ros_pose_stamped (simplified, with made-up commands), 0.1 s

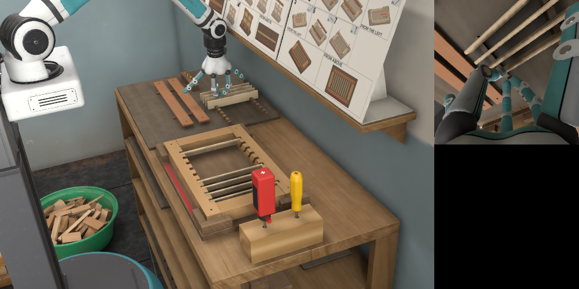R 651 212 79, 1 8 -100, 1 -100 -8, 14, tips 0 -15 147, 113 -36 129, 9 12 146, -8 12 146, -113 -36 129. Base. Camera 106 -1464 882, 26 83 -50, 94 -34 -8
pose: {position: {x: 0.6508, y: 0.2119, z: 0.0785}, orientation: {x: -0.999, y: -0.002, z: -0.006, w: 0.042}}
gripper: {position: 0.0140}
thumb: {thumb_x: 0.0000, thumb_y: -0.0151, thumb_z: 0.1469}
index: {index_x: 0.1125, index_y: -0.0365, index_z: 0.1293}
middle: {middle_x: 0.0089, middle_y: 0.0123, middle_z: 0.1463}
ring: {ring_x: -0.0083, ring_y: 0.0122, ring_z: 0.1465}
little: {little_x: -0.1129, little_y: -0.0365, little_z: 0.1292}
base: {forward: 0.0000, left: 0.0000, turn_left: 0.000}

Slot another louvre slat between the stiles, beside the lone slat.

pose: {position: {x: 0.6503, y: 0.2124, z: 0.0774}, orientation: {x: -0.999, y: -0.002, z: -0.008, w: 0.044}}
gripper: {position: 0.0138}
index: {index_x: 0.1127, index_y: -0.0362, index_z: 0.1290}
middle: {middle_x: 0.0083, middle_y: 0.0115, middle_z: 0.1464}
ring: {ring_x: -0.0080, ring_y: 0.0115, ring_z: 0.1467}
little: {little_x: -0.1130, little_y: -0.0364, little_z: 0.1294}
base: {forward: 0.0000, left: 0.0002, turn_left: 0.000}
